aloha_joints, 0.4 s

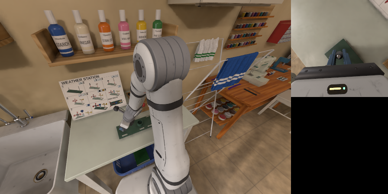R joints -6 14 140 68 22 -115, 437 121 52, 24 38 -89, 85 -53 0, 20. Torso joints 500. Base. Camera 2 120 660, 71 -27 -65, -36 -93 0
[-0.111, 0.242, 2.452, 1.193, 0.387, -2.009, 0.18, 0.500, 0.000, 0.000, 0.000]

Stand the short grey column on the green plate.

[-0.110, 0.244, 2.454, 1.213, 0.385, -2.031, 0.32, 0.500, 0.000, 0.000, 0.000]
